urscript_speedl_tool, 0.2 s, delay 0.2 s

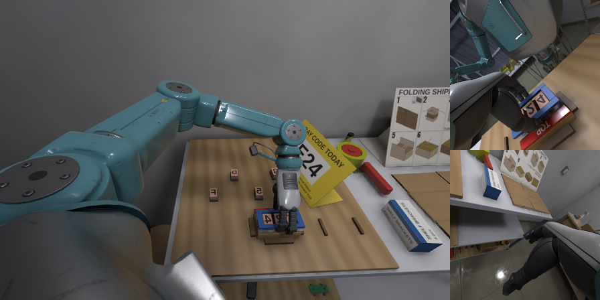R 534 470 -43, 0 100 0, 76 0 65, 96, tips 15 -12 123, 21 106 124, 4 106 125. L 145 468 269, 0 99 -11, -1 11 99, 52, tips 16 -9 124, 21 -76 125, 4 -77 125. Base. Head 49 41. Camera 553, 0 65 76, 100 0 0

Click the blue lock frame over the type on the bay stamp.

speedl(in_tool([0.000, 0.000, 0.000, 0.00, 0.00, 0.00]), a=5) # right
rq_move(0) # right
set_thumb([0.000, 0.000, 0.000]) # right
set_index([0.000, 0.000, 0.000]) # right
set_middle([0.000, 0.000, 0.000]) # right
speedl(in_tool([-0.003, 0.005, 0.021, -0.14, 0.00, 0.00]), a=5) # left
rq_move(156) # left
set_thumb([0.000, 0.000, 0.000]) # left
set_index([0.000, 0.000, 0.000]) # left
set_middle([0.000, 0.000, 0.000]) # left
set_base([0.000, 0.000, 0.00])
set_head([0.00, 0.00])
